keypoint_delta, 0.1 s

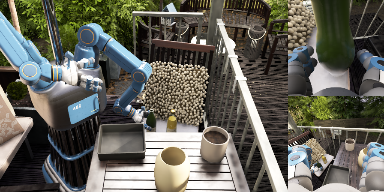R -192 555 885, 93 18 32, 29 18 -94, 115, tips 0 -72 116, 15 70 117, -15 70 117. L 32 1187 1307, 86 50 -13, -15 0 -99, 83, tips 0 54 116, 15 -52 117, -15 -52 117. Camera 1751, 0 60 80, 100 0 0

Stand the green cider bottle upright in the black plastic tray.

R500500500 L503505500500501495501501504t500501500i500499500m500499500
